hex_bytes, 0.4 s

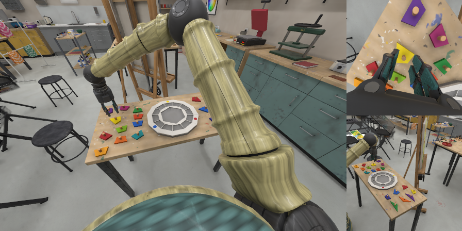R -380 466 542, 0 100 0, 78 0 62, 37. Base. Head -21 43. Camera 1349, 0 68 73, 100 0 0

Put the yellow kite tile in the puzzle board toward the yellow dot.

8537D58A27FB7E67E6ABA800800800800800
